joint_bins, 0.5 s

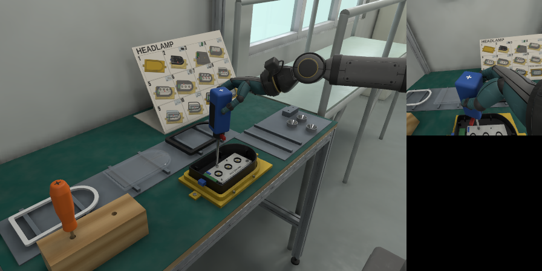R joints 86 49 95 103 -32 25 43, 569 -20 207, 30 72 -62, 94 -35 5, 36, tips 13 15 105, 20 63 105, 5 63 105. Torso joints 419. Base. Camera 154 481 507, 59 -63 -51, -73 -69 1

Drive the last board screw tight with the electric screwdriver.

128 128 126 130 127 126 128 65 128 128 128 128 128 128 128 128 128 128 128 128 128
